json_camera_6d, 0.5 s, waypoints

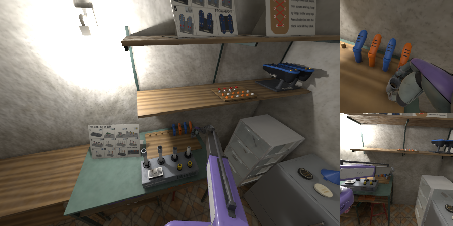R 233 219 1155, -41 76 51, -13 -60 79, 27, tips 15 23 122, 24 65 123, 6 65 123, -8 30 76, -18 31 67. Base. Camera 922, 0 -80 -60
{"arm": {"position": [0.233, 0.219, 1.155], "rotation": [-0.901, -0.257, -0.349, -0.134, -0.600, 0.789], "gripper": 0.027, "thumb": [0.015, 0.023, 0.122], "index": [0.024, 0.065, 0.123], "middle": [0.006, 0.065, 0.123], "ring": [-0.008, 0.030, 0.076], "little": [-0.018, 0.031, 0.067]}, "base": [0.000, 0.000, 0.000]}

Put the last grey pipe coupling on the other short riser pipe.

{"arm": {"position": [0.233, 0.204, 1.144], "rotation": [-0.901, -0.257, -0.349, -0.135, -0.600, 0.789], "gripper": 0.012, "thumb": [0.016, 0.033, 0.120], "index": [0.023, 0.060, 0.122], "middle": [0.006, 0.060, 0.121], "ring": [-0.008, 0.028, 0.069], "little": [-0.016, 0.030, 0.060]}, "base": [0.000, 0.000, 0.000]}
